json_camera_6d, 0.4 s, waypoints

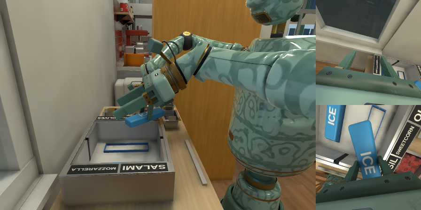R -59 46 923, -12 95 28, -61 -29 74, 55. L -84 4 446, -87 48 9, -10 -35 93, 72. Base. Camera 541, 2 -94 -34
{"right": {"position": [-0.059, 0.046, 0.923], "rotation": [-0.785, 0.083, -0.614, -0.608, -0.288, 0.739], "gripper": 0.055}, "left": {"position": [-0.084, 0.004, 0.446], "rotation": [-0.480, -0.803, -0.353, -0.100, -0.350, 0.932], "gripper": 0.072}, "base": [0.000, 0.000, 0.000]}

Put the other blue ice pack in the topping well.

{"right": {"position": [-0.132, 0.054, 0.900], "rotation": [-0.966, -0.102, -0.238, -0.190, -0.348, 0.918], "gripper": 0.045}, "left": {"position": [-0.084, 0.003, 0.446], "rotation": [-0.480, -0.803, -0.353, -0.099, -0.350, 0.931], "gripper": 0.072}, "base": [0.000, 0.000, 0.000]}
